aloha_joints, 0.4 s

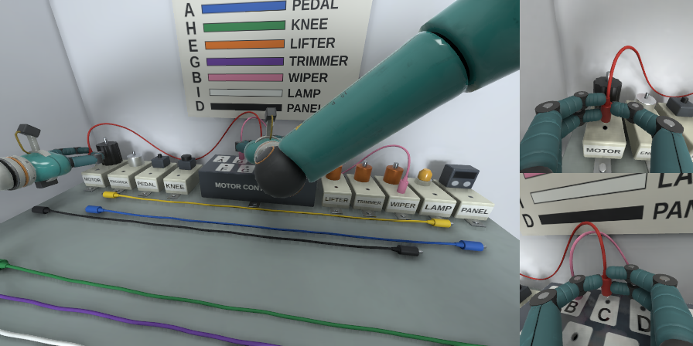R joints 91 28 -113 79 -5 -71 -138, 691 -75 913, 99 -2 -12, -2 -100 -1, 6, tips 0 -13 130, 12 8 131, -12 12 131. L joints 73 50 -105 48 -83 -34 -76, 751 345 880, 95 -28 -13, -28 -96 3, 6, tips 0 13 129, 12 -8 131, -12 -12 131. Torso joints 476. Base. Head -7 25. Camera 199 -11 1062, 90 -11 -42, -12 -99 0
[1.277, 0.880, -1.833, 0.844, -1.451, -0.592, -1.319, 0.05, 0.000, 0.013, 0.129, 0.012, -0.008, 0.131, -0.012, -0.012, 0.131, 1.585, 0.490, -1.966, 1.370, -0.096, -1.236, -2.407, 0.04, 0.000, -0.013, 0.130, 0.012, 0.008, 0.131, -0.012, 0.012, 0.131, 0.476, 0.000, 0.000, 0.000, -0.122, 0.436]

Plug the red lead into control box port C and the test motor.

[1.256, 0.838, -1.841, 0.776, -1.478, -0.608, -1.273, 0.00, 0.000, 0.001, 0.122, 0.012, 0.003, 0.125, -0.012, -0.001, 0.125, 1.562, 0.471, -1.971, 1.338, -0.111, -1.233, -2.394, 0.00, 0.000, 0.000, 0.121, 0.012, -0.002, 0.124, -0.012, 0.000, 0.125, 0.477, 0.000, 0.000, 0.000, -0.120, 0.436]
